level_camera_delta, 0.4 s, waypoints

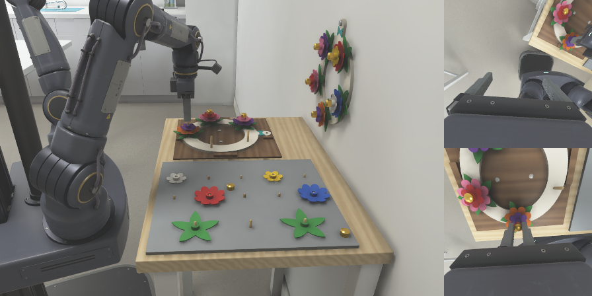R -98 399 964, 0 100 0, 6 0 -100, 17. L -263 222 1137, 0 100 0, 37 0 -93, 110. Base. Camera 473, 1 47 89, 100 -1 0

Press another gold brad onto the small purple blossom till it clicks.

R500504499500500500484
